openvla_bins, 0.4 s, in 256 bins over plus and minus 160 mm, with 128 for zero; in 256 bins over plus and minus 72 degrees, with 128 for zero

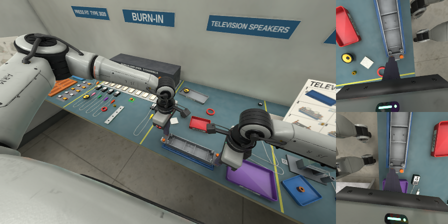R 207 204 459, 0 68 74, 52 -63 58, 0. L -8 99 555, 0 68 74, -46 65 -60, 0. Base. Camera 527, 0 -67 -74

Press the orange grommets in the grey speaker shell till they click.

128 136 137 128 128 128 0 128 136 136 128 128 128 0 128 128 128
